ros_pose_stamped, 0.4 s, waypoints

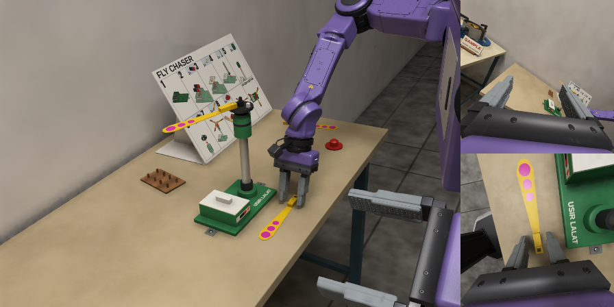R 429 -53 21, 7 25 -97, 97 -24 0, 37. L 251 484 349, 97 -22 -7, -17 -89 43, 94. Base. Camera 220 872 670, 32 -82 -48, -94 -32 -8
right_pose: {position: {x: 0.4286, y: -0.0526, z: 0.0208}, orientation: {x: -0.782, y: -0.610, z: -0.102, w: 0.077}}
right_gripper: {position: 0.0370}
left_pose: {position: {x: 0.2508, y: 0.4838, z: 0.3487}, orientation: {x: 0.727, y: 0.082, z: 0.644, w: 0.225}}
left_gripper: {position: 0.0940}
base: {forward: 0.0000, left: 0.0000, turn_left: 0.000}

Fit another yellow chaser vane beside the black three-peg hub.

right_pose: {position: {x: 0.4287, y: -0.0525, z: 0.0177}, orientation: {x: -0.785, y: -0.606, z: -0.101, w: 0.080}}
right_gripper: {position: 0.0000}
left_pose: {position: {x: 0.2510, y: 0.4836, z: 0.3491}, orientation: {x: 0.727, y: 0.082, z: 0.644, w: 0.225}}
base: {forward: -0.0003, left: 0.0000, turn_left: 0.001}
